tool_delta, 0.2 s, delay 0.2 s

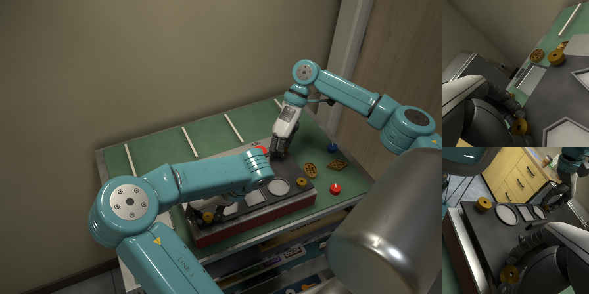R 154 750 684, 0 100 0, -64 1 -77, 22, tips 15 28 124, 24 65 125, 6 65 125. L -57 749 464, 0 100 1, 100 0 3, 22, tips 15 -28 125, 24 -64 126, 6 -65 126. Base. Camera 1683, -2 73 68, 100 3 0

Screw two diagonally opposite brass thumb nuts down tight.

R499500500501500556481t502517495i499491498m500492497 L501500501499500556481t501481494i499509497m500509496 B500500500
